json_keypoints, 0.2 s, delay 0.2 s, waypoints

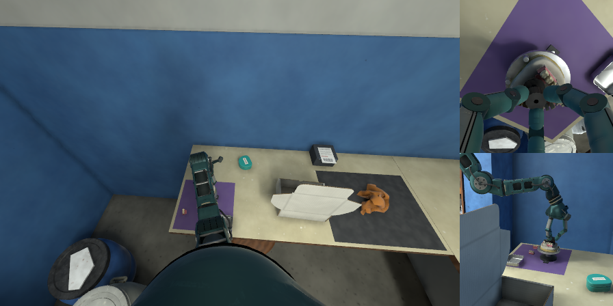R 566 68 959, -12 0 -99, -99 1 12, 20, tips 0 -19 153, 16 9 153, -15 8 152. Base. Camera 106 -7 1735, 64 -6 -77, -9 -100 0
{"arm": {"points": [581.2, 68.1, 1077.8, 585.9, 68.2, 956.3, 546.7, 68.7, 961.2], "thumb": [0.0, -18.9, 152.8], "index": [15.9, 9.2, 152.6], "middle": [-14.7, 8.5, 152.1]}, "base": [0.0, 0.0, 0.000]}

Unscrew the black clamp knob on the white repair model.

{"arm": {"points": [581.1, 67.1, 1077.1, 586.3, 67.3, 955.5, 545.9, 67.8, 960.6], "thumb": [0.0, -19.3, 152.4], "index": [16.2, 8.8, 152.2], "middle": [-15.2, 8.2, 151.7]}, "base": [0.3, 0.0, 0.001]}
